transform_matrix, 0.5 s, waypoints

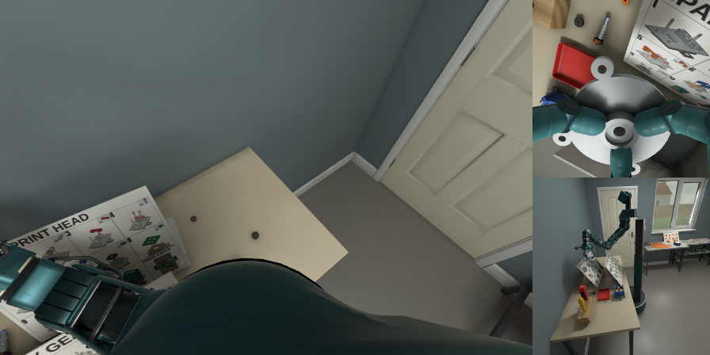R 277 538 312, -13 15 -98, 25 -95 -17, 25, tips 0 -23 136, 18 10 136, -17 10 136. Base. Camera 100 -16 785, 55 -13 -82, -23 -97 0
matrix: 0.961 0.247 -0.125 0.277 0.264 -0.953 0.146 0.538 -0.084 -0.173 -0.981 0.312; gripper: 0.025; thumb: 0.000 -0.023 0.136; index: 0.018 0.010 0.136; middle: -0.017 0.010 0.136
base: 0.000 0.000 0.000

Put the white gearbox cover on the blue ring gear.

matrix: 0.952 0.296 -0.075 0.184 0.303 -0.944 0.133 0.614 -0.031 -0.150 -0.988 0.277; gripper: 0.010; thumb: 0.000 -0.019 0.134; index: 0.014 0.004 0.133; middle: -0.013 0.005 0.133
